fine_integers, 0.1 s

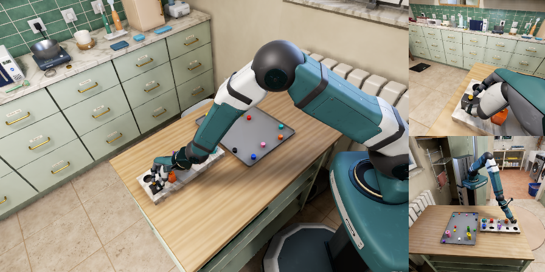R 697 -136 829, 41 39 -83, 64 -77 -4, 15, tips 16 25 125, 16 66 126, 6 44 66. Base. Camera 438 335 1550, 9 -69 -72, -100 -4 -9
69715,-13570,82920,-26336,-9358,-7937,1481,1614,2505,12458,1585,6567,12565,631,4405,6648,0,0,0

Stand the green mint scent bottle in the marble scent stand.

68682,-15070,85479,-26543,-9219,-7755,2659,1507,1767,12459,1487,7608,12559,631,4259,6993,7,0,-1
